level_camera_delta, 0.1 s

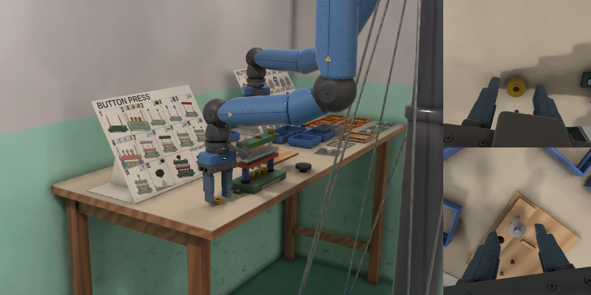R 124 385 1938, 0 100 0, 98 0 20, 50. L -9 478 1364, 1 100 0, 75 -1 66, 50. Base. Camera 502, 0 25 97, 100 0 0

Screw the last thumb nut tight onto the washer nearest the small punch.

R500500500 L499507500500500500500 B500500500
